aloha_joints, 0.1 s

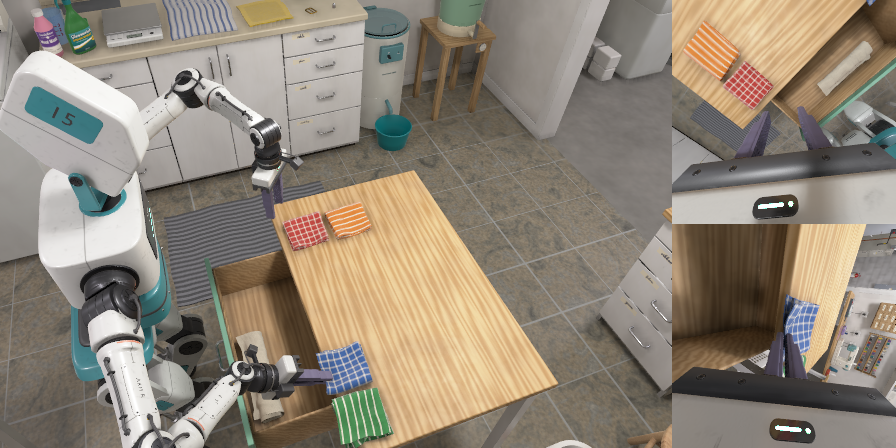R joints 26 82 -71 124 -15 -42 9, 468 -363 810, 82 0 -57, 57 0 82, 5. L joints 113 21 -99 89 111 -90 29, 464 69 1032, 0 0 -100, -60 -80 0, 51. Torso joints 346. Base. Camera 290 -924 2077, 23 63 -75, 94 -33 1
[1.968, 0.371, -1.726, 1.549, 1.938, -1.573, 0.505, 0.40, 0.462, 1.440, -1.243, 2.169, -0.264, -0.733, 0.156, 0.04, 0.346, 0.000, 0.000, 0.000]

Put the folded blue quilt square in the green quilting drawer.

[1.968, 0.371, -1.726, 1.549, 1.938, -1.573, 0.505, 0.40, 0.483, 1.462, -1.239, 2.198, -0.185, -0.734, 0.103, 0.04, 0.346, 0.000, 0.000, 0.000]
